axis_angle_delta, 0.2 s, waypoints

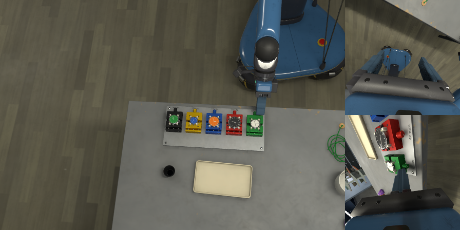R 620 -351 891, 65 -15 -75, -73 16 -66, 0. L 530 -24 1057, 1 -1 -100, 1 -100 1, 94. Camera 1077 -574 2218, -35 -6 -94, 13 99 -11

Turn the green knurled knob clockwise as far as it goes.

right position: -0.1 -1.1 -0.7; rotation: 0.88 -0.22 0.42 0.3; gripper: 0.1
left position: 0.0 -0.1 0.0; rotation: 0.94 0.12 0.31 0.1
